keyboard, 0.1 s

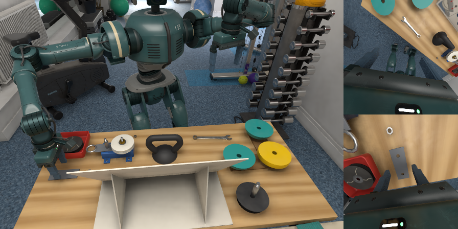R -397 612 447, 0 100 -1, 10 -1 -99, 58. L 201 343 720, 0 100 0, -87 0 -49, 110. Base. Camera 655, 0 63 77, 100 0 0

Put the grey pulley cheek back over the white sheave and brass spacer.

R> f6 x9
